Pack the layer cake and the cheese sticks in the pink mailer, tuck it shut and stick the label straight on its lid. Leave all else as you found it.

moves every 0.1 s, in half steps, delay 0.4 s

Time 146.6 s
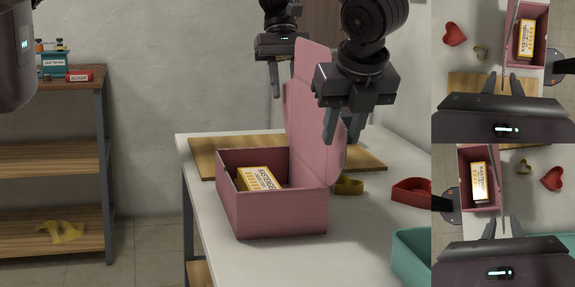C517 R549562456494591542599500515030e481488398 L537562531506591458401500485030e457486577

hold
R496498499
R496498499500500500470 L496498499500500500470
hold
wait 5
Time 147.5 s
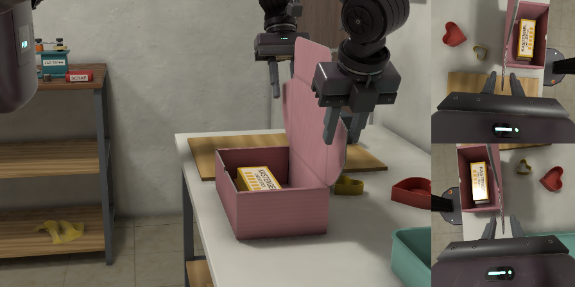C517 R549562456494591542599500515030e481488399 L537562531506591458401500485030e457486577

hold
R494498501500504500500 L496500501500498500500
R490500500500518500500 L490500500500484500500
R484500500500536500500 L482500496500466500500
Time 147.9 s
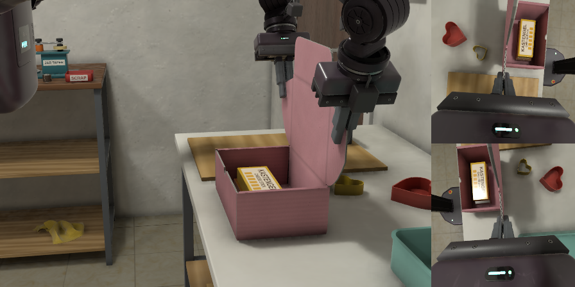C517 R549562456494591542599500515002e481488399 L537562531506591458401500485003e457486577

R477498501500548500500 L479500495500452500500
R475498502500554500500 L477500493498448500500
R476498505502554500500 L478500489498446500500
R478498507502556500500 L480498487498444502500
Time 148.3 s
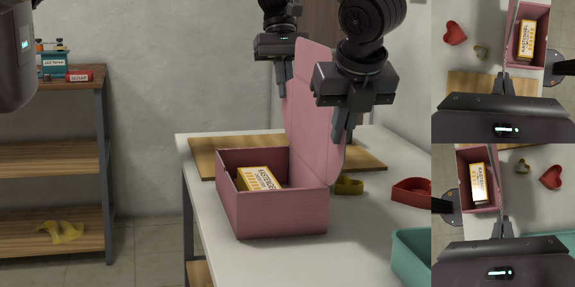C517 R548562456496591542600500509002e480488396 L537562531508591459402500480002e456486579

R479498512502556500500 L483498486498444502500
R479498512500556500500 L483498484500444502500
R480498514500554502500 L484498482500444502500e509492490
R480498514500554502500 L486500480500446502500e519492480
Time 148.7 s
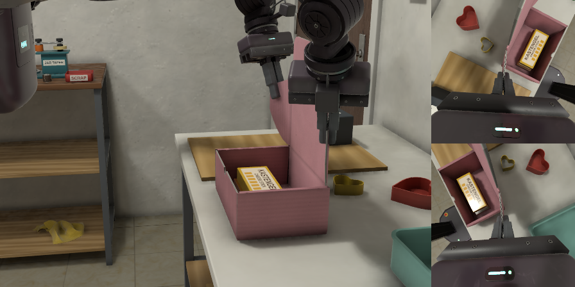C517 R543562456513591540596499471002e474493383 L533562530524591465417501445002e449490589

R482498516500556500500 L488498479500446502500e527498473
R483498519500556500500 L490498479500444500500e533494464
R487498520500554498500 L490500479500444500500e537490455
R485500519501552496500 L490502479499448496500
